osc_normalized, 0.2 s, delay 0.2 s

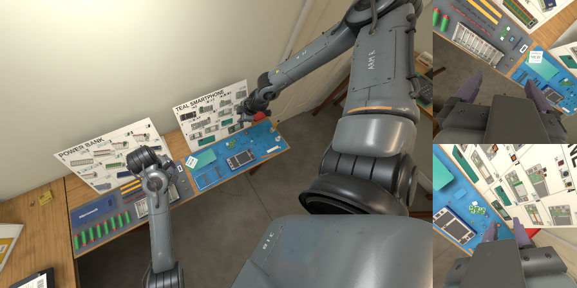R 387 -488 206, 33 -11 -94, 58 -76 29, 36. L 462 -30 241, 0 0 -100, 0 -100 0, 94. Base. Head -52 66. Camera 197 -47 902, 25 -32 -91, -79 -62 0

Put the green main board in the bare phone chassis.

[-0.027, -0.065, -0.036, -0.058, -0.008, -0.009, 0.23, 0.000, 0.000, 0.000, 0.000, 0.000, 0.000, -1.00, 0.000, 0.000, 0.000, 0.000, 0.000]
